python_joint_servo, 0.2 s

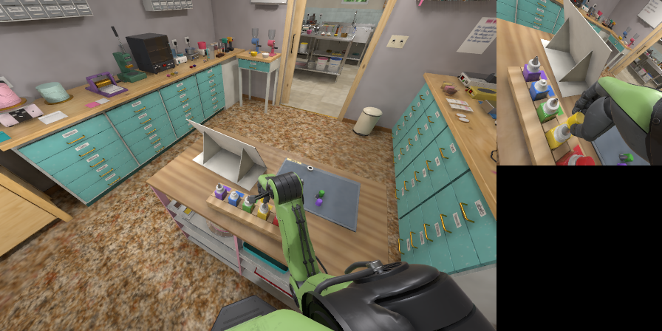R joints 8 5 136 -107 9, 442 -184 182, 0 0 -100, 99 -14 0, 17, tips 15 31 124, 24 61 125, 7 63 125, -10 43 55. Torso joints 793. Base. Head -17 46. Camera 127 -24 709, 66 -21 -72, -30 -95 0
arm.servo_j([0.138, 0.095, 2.379, -1.876, 0.156])
arm.gripper.move(0.017)
arm.move_thumb(0.015, 0.031, 0.124)
arm.move_index(0.024, 0.061, 0.125)
arm.move_middle(0.007, 0.063, 0.125)
arm.move_ring(-0.010, 0.043, 0.055)
torso.move(0.793)
base.move(0.000, 0.000, 0.000)
head.move(-0.301, 0.801)

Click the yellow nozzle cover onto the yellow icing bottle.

arm.servo_j([0.138, 0.093, 2.378, -1.875, 0.156])
arm.gripper.move(0.002)
arm.move_thumb(0.016, 0.049, 0.118)
arm.move_index(0.022, 0.052, 0.123)
arm.move_middle(0.006, 0.054, 0.122)
base.move(0.000, 0.000, -0.002)
